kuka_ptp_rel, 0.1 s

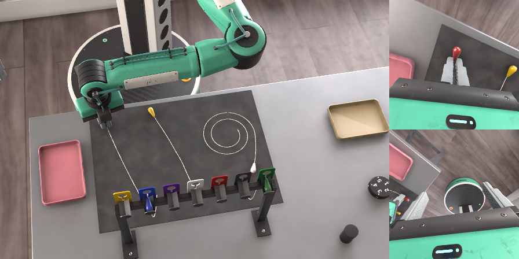R joints 93 9 -83 77 -89 98 -112, 626 38 216, 0 0 -100, 0 -100 0, 110. L joints 64 57 -74 109 76 -88 -79, 536 306 24, -1 -1 -100, -78 62 0, 6. Torso joints 639. Camera 1054 848 1225, -44 -23 -87, -48 88 1

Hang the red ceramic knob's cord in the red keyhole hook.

L: PTP_REL {A1 1.64, A2 0.20, A3 1.31, A4 0.12, A5 1.75, A6 -2.20, A7 3.14}
L: GRIP(0.0)
